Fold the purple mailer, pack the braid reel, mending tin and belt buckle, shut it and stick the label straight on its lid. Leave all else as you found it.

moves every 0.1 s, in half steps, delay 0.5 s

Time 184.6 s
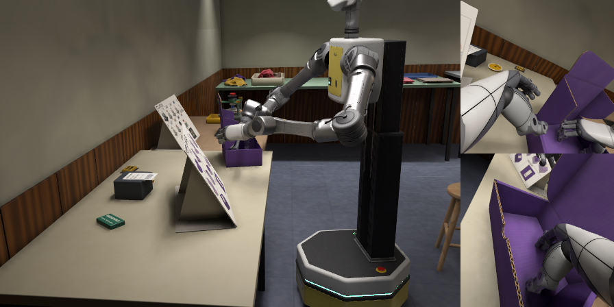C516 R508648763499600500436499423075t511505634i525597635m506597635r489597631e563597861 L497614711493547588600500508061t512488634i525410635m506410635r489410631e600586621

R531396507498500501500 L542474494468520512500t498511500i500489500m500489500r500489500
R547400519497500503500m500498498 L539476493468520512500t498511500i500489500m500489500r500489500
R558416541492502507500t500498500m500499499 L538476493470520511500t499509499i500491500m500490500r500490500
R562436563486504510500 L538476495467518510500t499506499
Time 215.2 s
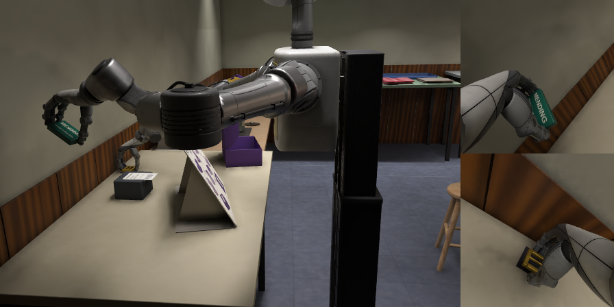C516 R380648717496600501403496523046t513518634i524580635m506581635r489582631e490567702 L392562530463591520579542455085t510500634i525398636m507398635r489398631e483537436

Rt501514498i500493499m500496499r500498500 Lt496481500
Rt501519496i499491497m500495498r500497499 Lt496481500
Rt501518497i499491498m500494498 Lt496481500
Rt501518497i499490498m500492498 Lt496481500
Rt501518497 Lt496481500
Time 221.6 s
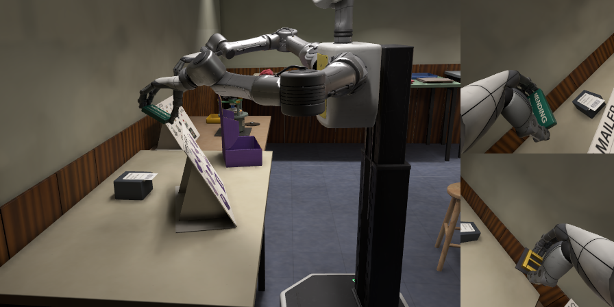C516 R450556760468594490410466471040t514521634i524575636m507578636r489576631e571517801 L449562594462591517583542463085t510500634i525398636m507398635r489398631e546537507

Rt501518496 Lt496481500 B465432511
Rt501518496 Lt496481500 B465434511
Rt501519497 Lt496481500 B466436510
Rt501519497r500498500 Lt496481500 B467438510
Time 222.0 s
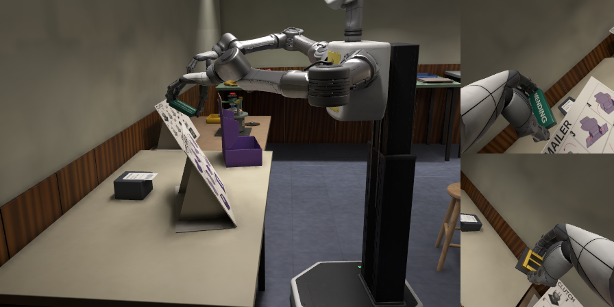C516 R461556780468594489411466469040t514521634i524575636m507578636r489576632e582517827 L465562614461591516584542465085t510500634i525398636m507398635r489398631e567537533

Rt501519497 Lt496481500m501506500 B469441509
Rt501519496 Lt496481500 B470444509
Rt501519496r500497499 Lt496481500 B473448508
Rt501519496 Lt496481500m500506500 B475452508
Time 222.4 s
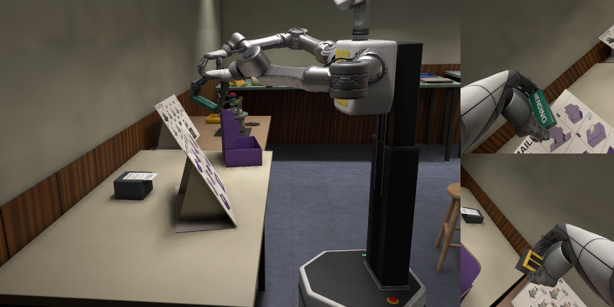C516 R472556802468594488412466466040t514520634i524575636m507578636r489576631e591517853 L481562637461591514585542468085t510500634i525398636m507398635r489398631e585538558

Rt501519496 Lt496481500 B477455507
Rt501519496 Lt496481500 B478460507
Rt501519496r500498500 Lt496481500 B480464506
Rt501519496 Lt496481500 B483469505
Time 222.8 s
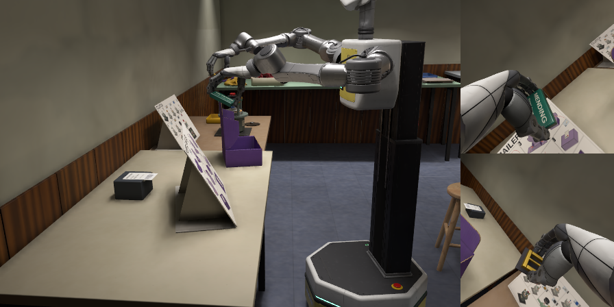C516 R481556822469594487413466464040t514521634i524575636m507578636r489576632e599517875 L495562656460591513586542470085t510500634i525398636m507398635r489398631e601538580

Rt501519496 Lt496481500 B486473504
Rt501518496r500497499 Lt496481501 B489478504
Rt501518496 Lt496481501 B492484503
Rt501518496 Lt496481500 B494489502
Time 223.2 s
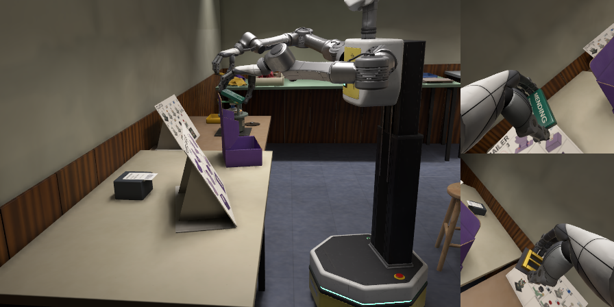C516 R488557835469594486414466462040t514521634i524575636m507578636r489576631e604517891 L504562670460591513586542472085t510500634i525398636m507398635r489398631e612538597

Rt501519496 Lt497481500
Rt501519496r500498500 Lt497481500
Rt501519496 Lt497481500
Rt500519496 Lt497481500
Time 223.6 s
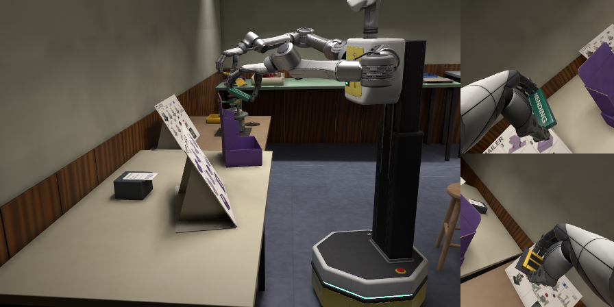C516 R491556843469594486414466461040t514520634i524575636m507578636r489576631e607517900 L509562678460591512587542473085t510499634i525398636m507398635r489398631e617538606

Rt500518496r500497499 Lt497481500
Rt500518496 Lt497481500
Rt500518496 Lt497481500
Rt500519496 Lt497481500m499506500
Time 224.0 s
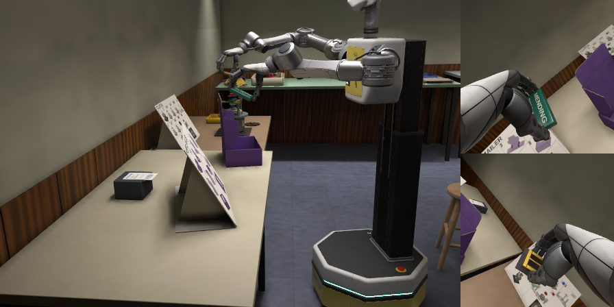C516 R491556844469594486414466461040t514521634i524575636m507578636r489576632e608517902 L510562679460591512587542473085t510499634i525398636m507398635r489398631e618537607

Rt500519496r500498500 Lt497481500
Rt500519496 Lt497481500
Rt500519496 Lt497482500
R505502496t500518496r500497499 L506500505t497482500
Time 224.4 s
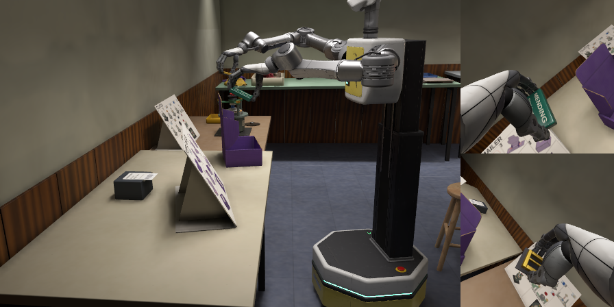C516 R491556844469594486414466461040t514520634i524575636m507578636r489576631e608517902 L510562679460591512587542473085t510499634i525398636m507398635r489398631e618537607

R513520488501496498500t500518496 L514514525499506498500t497482500
R524540476503492497500t500518496 L520528548498510494500t497481500
R534562465505490494500t500519496 L527544571496514493500t497481500
R540578459504488493500t500519496r500498500 L534552586495518491500t497481500
R543584456503486491500t500519496m499492497 L537556591495520489500t497482500
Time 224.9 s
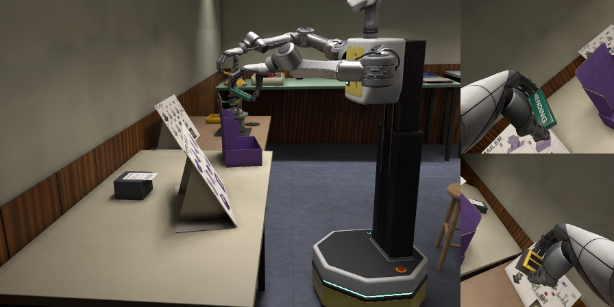C516 R491557844469594486414466461040t514520634i524575636m507578636r489576631e608517902 L510562679460591512587542473085t510499634i525398636m507398635r489398631e618538607

R545582453504486493500t500518496 L536556594497522488500t497482500
R545582453504486493500t500518496 L532556593497522488500t497482500
R545584453504486493500t500518496i500491498m500494498r500497499 L527558592495520489500t497481500e441538540
R543584454503486491500t500518497 L519560592495516489500t497481500e434538551
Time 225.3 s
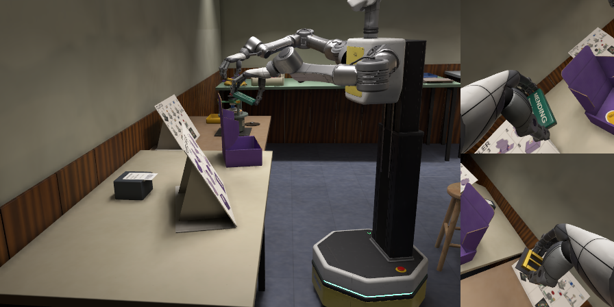C516 R497568837474596487416470455040t514520634i524575636m507578636r489576631e607520902 L515570692465593514586537464085t510499634i525398636m507398635r489398631e613543610

R541580457503486491500t500518497 L511562595492514488500t497481500
R537568462504488493500t500518497m500495499 L503564595492512488500t497482500
R529550471503490495500t500519497 L499564594492510488500t497482500m500506500
R518526484t500519496 L494564593490510486500t497481500
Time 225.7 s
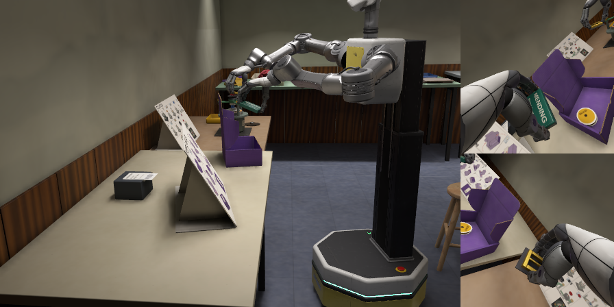C516 R506586828480597487419476446039t514520634i524576636m506576635r489576631e605527902 L521583712475596515582529450085t510499634i525398636m507398635r489398631e602551616

Rt500519496 L490566593490510486500t497481500
Rt500518496 L480566589490508488500t497481500
Rt500518496 L473568585493506490500t497482500e444522594
Rt500518496 L461566580493504492500t497482500e450520594
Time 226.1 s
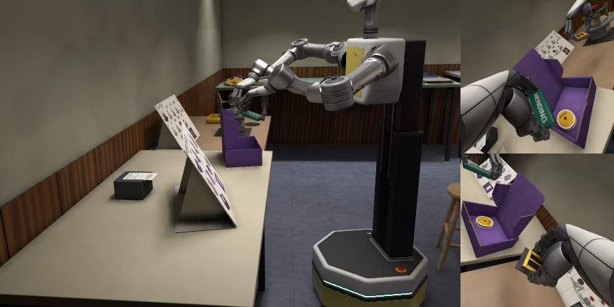C516 R513601821486598489423482438039t514520634i525575636m506576635r489576631e602534901 L522596731485598511579519442085t510499634i525398636m507398635r489398631e588560630

Rt500518496 L454564572494502493500t497482500
R503498497t500518497 L455554559496500495500t497481500
Rt500518497i499491498 L464542542497498497500t497481500
Rt500518497 L481520520t497481500
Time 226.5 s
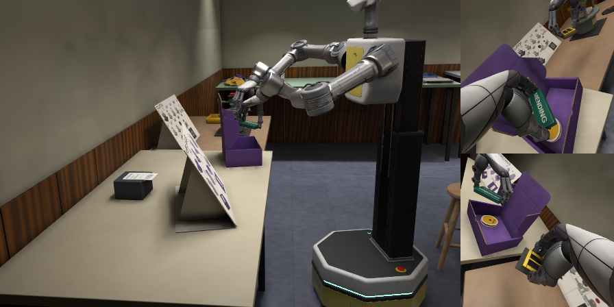C516 R514602820487598488424482438039t514521634i525575636m506576635r489576631e602535901 L519611750495600504577506436085t510499634i525398636m507398635r489398631e575565649

R503496497t500519496 L495504506t496482500
Rt500519496 Lt496482500
Rt500519496 Lt496482500
Rt500518496 Lt496481500
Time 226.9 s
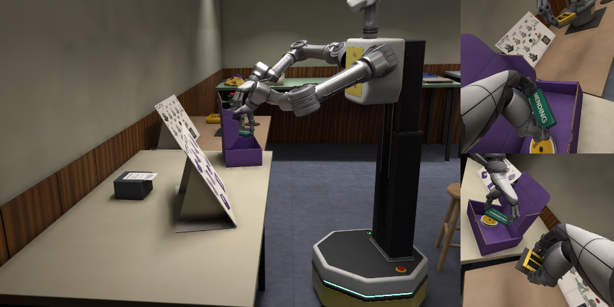C516 R514602820487598488424482438039t514520634i525575636m506576635r489576631e602535901 L510624763501600499577499436085t510499634i525398636m507398635r489398631e568569665

Rt500518496 L499498498t496481500
R501500498t500518496 Lt496481500
R501500498t500518497 Lt496482500
Rt500518497 Lt496482500
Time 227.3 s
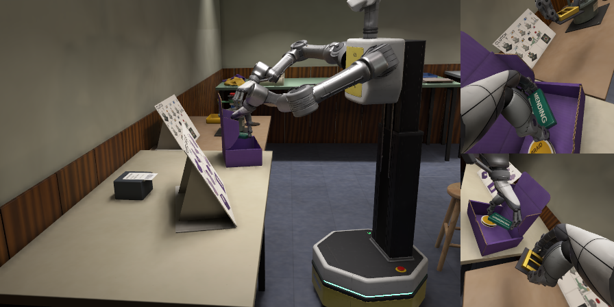C516 R514602820487598488424482438039t514521634i525575636m506576635r489576631e602535901 L509624764500600500577500436085t510499634i525398636m507398635r489398631e567570667

Rt500518497 Lt496482500
Rt500519496 Lt496481500
Rt500519496 Lt496481500
Rt500519496 L503514497t496481500
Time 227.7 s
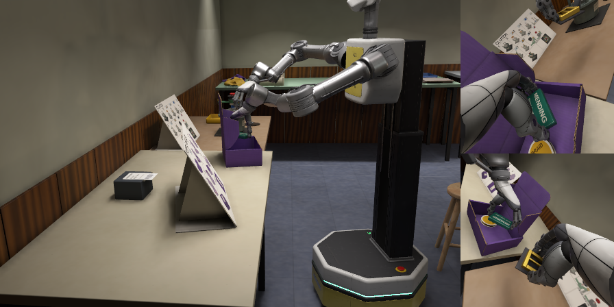C516 R514602820487598488424482438039t514520634i525575636m506576635r489576631e602535901 L509624764500600500577500436085t510499634i525398636m507398635r489398631e567570667

Rt500519496 L503538497t496482500i499508501
Rt500519496 L503562497500502500500t496482500
Rt500519496 L503578497t496482500
Rt500518496m500496499 L501574498t496481500
Rt500518496 L504560499t496481500
Rt500518496 L503544497t496481500
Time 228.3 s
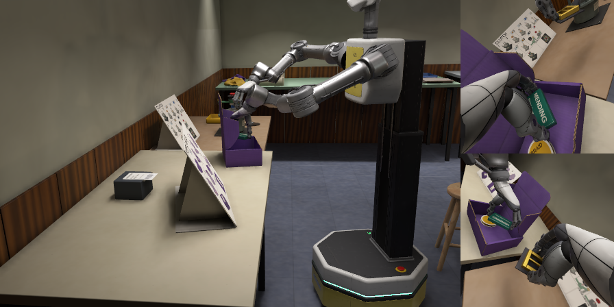C516 R514602820487598488424482438039t514521634i525575636m506576635r489576631e602535901 L509627763500600500577500436085t510499634i525398636m507398635r489398631e568572667

Rt500518497 L503536497t496482500e507516510
Rt500518497 L502524499t496482500e503508510
Rt500518497 L502510499t496481500
Rt500519496 Lt496481500
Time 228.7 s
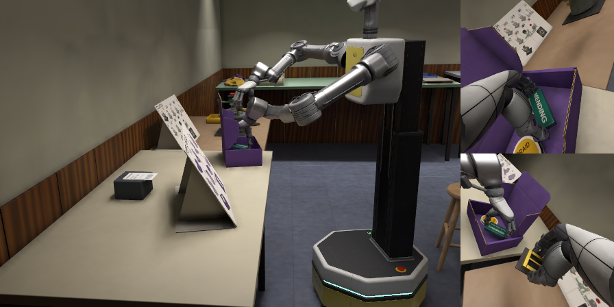C516 R514602820487598488424482438039t514521634i525575636m506576635r489576631e602535901 L509643763500600500576500435085t510499634i525398636m507398635r489398631e571580670

Rt500519496 Lt496481500i500508501
Rt500519496 Lt496482500
Rt499518496 L501498498t498492501i500504501m500503500r500502500
Rt499518496 Lt500501500i499500500m500499500r500499500
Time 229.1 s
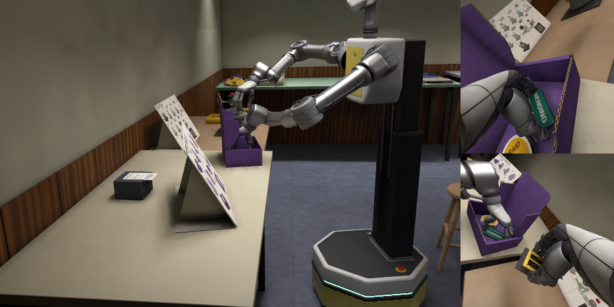C516 R514602820487598488424482438039t514521634i525575636m506576635r489576631e602535901 L509648763500600500576500435085t510499634i525398636m507398635r489398631e573583671

Rt499518496 Li500499500
Rt499518496 Lm500499500
Rt499518496 Lt500500501i500499500m500499500r500499500
Rt499518496 Lt500501500i500498500m500498500r500498500
Rt499518496 Lt499504500i500496500m500496500r500495500
Rt499518497 Lr500496500
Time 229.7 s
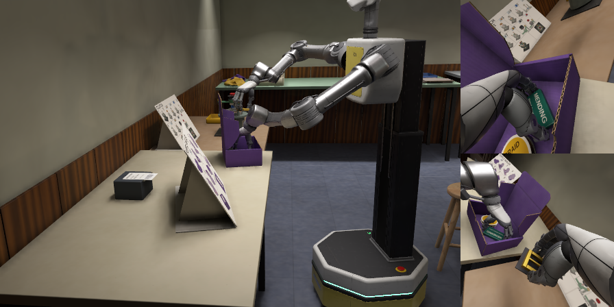C516 R514602820487598488424482438039t514521634i525575636m506576635r489576631e602535901 L509648763500600500576500435088t510501634i525398636m507397635r489397631e573583671

Rt499518497 Li500499500r500497500
Rt499518497 Li500500499m500499500
Rt499519496
Rt499519496 Li500499500
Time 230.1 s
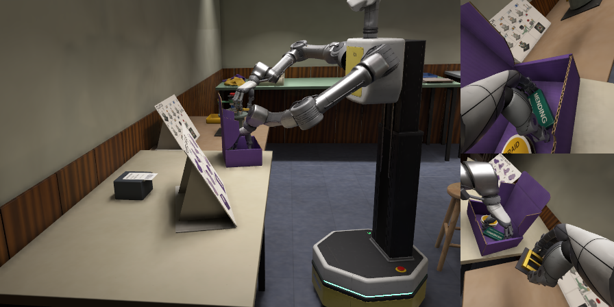C516 R514602820487598488424482438039t514521634i525575636m506576635r489576631e602535901 L509648763500600500576500435092t510503634i525394636m507395636r489394631e573583671

Rt499519496 L503488497
Rt499519496 L503474497i500499500
Rt499519496 L502448499
Rt499519496 L502426499
Rt499519496 L510406497502500501500
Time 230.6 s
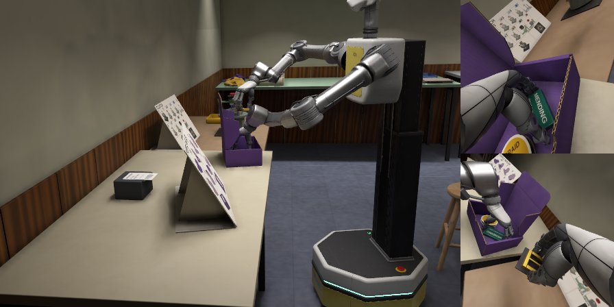C516 R514602820487598488424482438039t514521634i525575636m506576635r489576631e602535901 L509648763500600500576500435097t509506634i525393635m507392636r489392631e573583671

Rt499519496 L522400489506500507500e493458462
Rt499519496 L542404473510500514500
Rt499519496 L561420453516500518500
Rt499519496 L566450428518500518500
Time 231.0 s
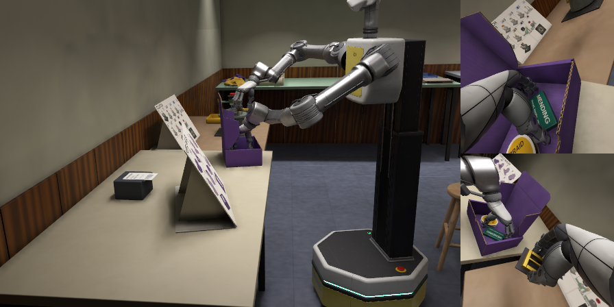C516 R514602820487598488424482438039t514521634i525576636m506576635r489576631e602535901 L509641763500600500576500435097t509506634i525392635m507392636r489392631e571579669

Rt499519496 L558482406512502513500
R508504483502500499500t499519496 L547506392509502508500
R516512462504496499500t499519496 L540518388506502507500
R527522436505494496500t499519496e463530482 L535522394506504507500e586490410
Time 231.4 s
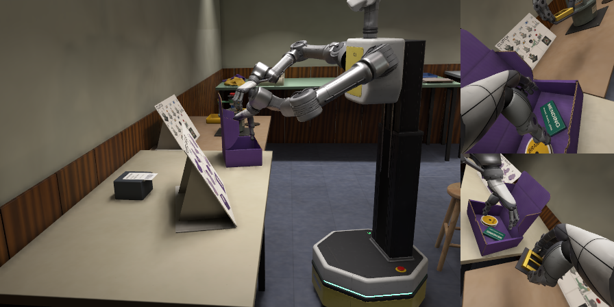C516 R514602820487598488424482438039t514521634i525576636m506576635r489576631e602535901 L514622760493600505576509436098t509506634i525392635m507392636r489392631e574574656

R535528415507492494500t499519496 L531520401509506508500
R538532401507490494500t499519496 L525518415514510511500
R537534398507488494500t499519496 L516516435519516515500
R524532397507488494500t499519496i498490498 L509514452524522518500
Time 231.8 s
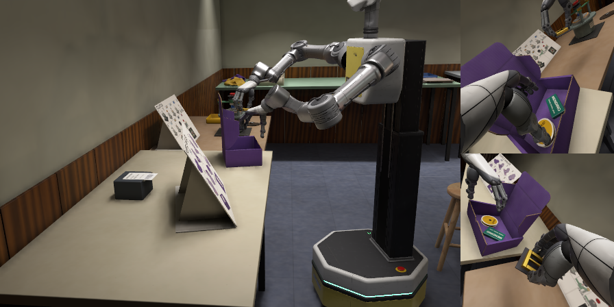C516 R515603818487599489424483438039t514521634i525576636m506576635r489576631e600537901 L525618742483598514574522437098t509506634i525392635m507392636r489392631e591577635

R506532394506490492500t499519496 L503512462527524519500
R485530394506490492500t499519496 L499512469527524519500
R471528396508488493500t499518496e413526409 L497510476527524519500
R460530406507490496500t499518496r500498500e420518405 L495510483527524519500
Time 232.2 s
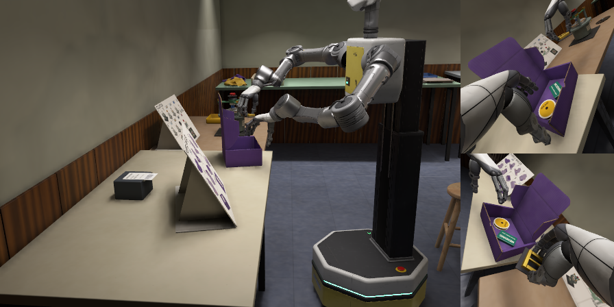C516 R521609801491599492427489432039t514521634i525575636m506576635r489576631e590547894 L530621724477595522569532435098t509506634i525392635m507392636r489392631e608576621

R454538414505494496500t499518496e436528408 L494512485525524520500
R455544432501496498500t499518496e453534420 L490510488521528515500
R459544452t499518496e469532438 L486510494512534507500
R471532473t499518496r500497499 L479510500507538502500
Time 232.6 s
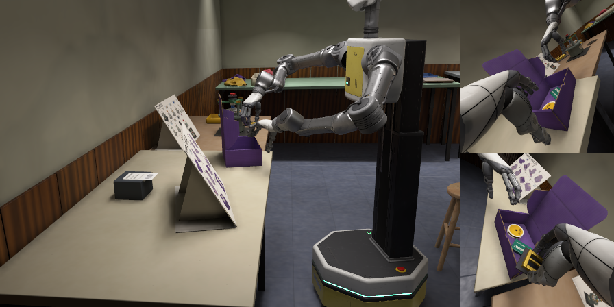C516 R521616780498600497432496427039t514521634i524576636m506576635r489576631e573556878 L530623717470585543552552432098t509506634i525392635m507392636r489391631e616575616

Rt498518496 L476510503504540501500
Rt498518496 L476510505506540500500
Rt498518496 L479508506504538501500
Rt498518496i500490497 L485506506502528499500
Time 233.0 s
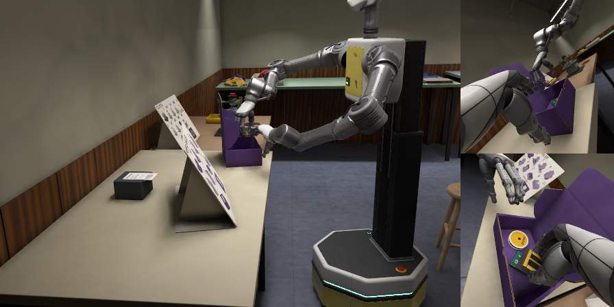C516 R512625763501600501436501423039t514521634i524576636m506576636r489576631e563561862 L528625715471573561532568434098t509506634i525392635m507392636r489391631e610572618

R501498502t498518496
Rt498518496 L501500504
Rt498518496r500498500
Rt498518496i499490498
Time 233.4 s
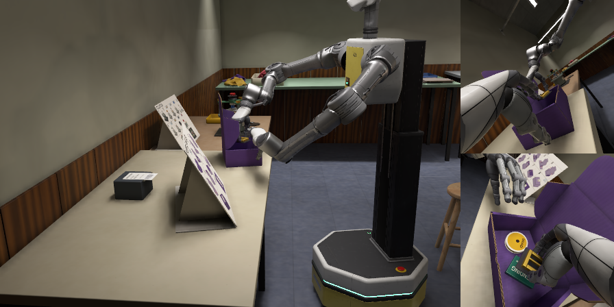C516 R509628761501600500436500423039t514521634i524576636m506576636r489576631e562562860 L524628715488570571512572431098t509506634i525392635m507392636r489391631e594568628

Rt498518496
Rt498518496
Rt498518496 L501500504
R502498501t498518496
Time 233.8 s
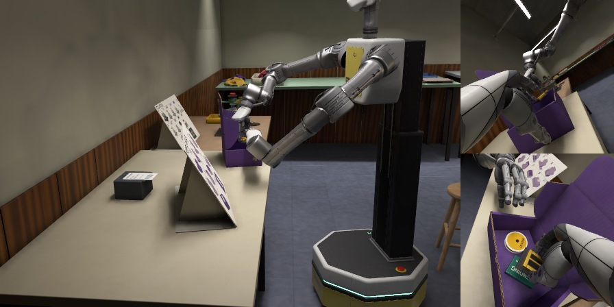C516 R509628761500600500436500423039t514521634i525576635m506576636r489576631e562562860 L523628716494569572506572431098t509506634i525392635m507392636r489391631e590567630

Rt498518496r500497499
Rt498518496
Rt498518496
R502504501t498518496 Lt500499500i500503500m500502500r500502500
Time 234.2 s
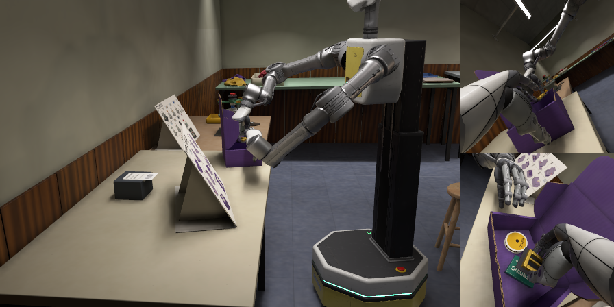C516 R509628761500600500436500424039t514521634i524576635m506577636r489576631e562562860 L522629716494569572506572431098t509506634i525392635m507392636r489391631e590568631

R503526503499500502500t498518496r501498500 Lt501495500i500507500m500505500r500505500
R504548505497500503500t498518496 Lt501492500i500509500m500508500r500508500
R506556505497500503500t497518496 Lt502490500i500510500m500510500r500510500
R503552503t497518496 Lt502490500i500510500m500511500r500511500
R504544501t497518496 Lt502490500i500511500m500511500r500511500
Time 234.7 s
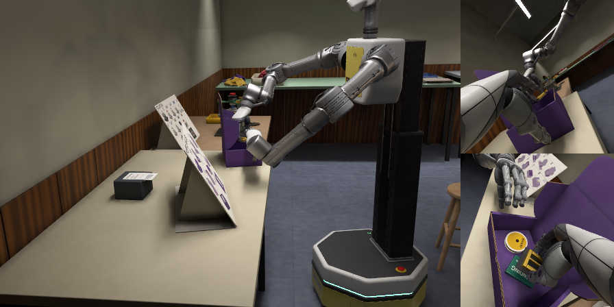C516 R509628761500600500436500424039t514521634i524576635m506577636r489576631e562563860 L522629716494569572506572431097t509506634i525392635m507392635r489392631e590568631

R502534501t497518496m501496499 Lt502489500i500511500m500511500r500511500
R502518501t497518496 Lt502490500i500511500m500511500r500511500
Rt497518496 Lt502490500i500506500m500511500r500511500
Rt497518496m500496499 Lt501492500i500505500m500505500r500505500
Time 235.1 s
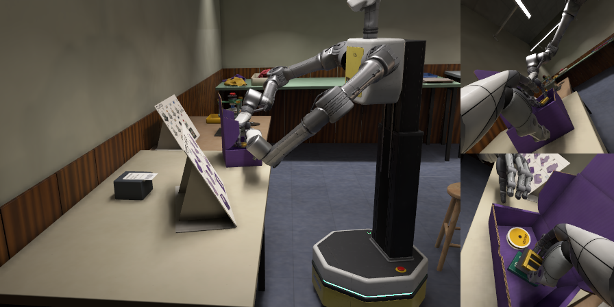C516 R509637762499600498436498423039t514521634i524576635m506577636r490576631e565571860 L522629716494570572506572431078t511496634i525403635m507402635r489401631e590568631

Rt497518496r499497499 L501498502t500498500i500504500m500504500r500504500
Rt498518496 Lt500497500
Rt498516497i499492498m500497499 Lt500497500m500503500
Rt499507499i500497499m500499500r500499500 Lt500499500m500501500
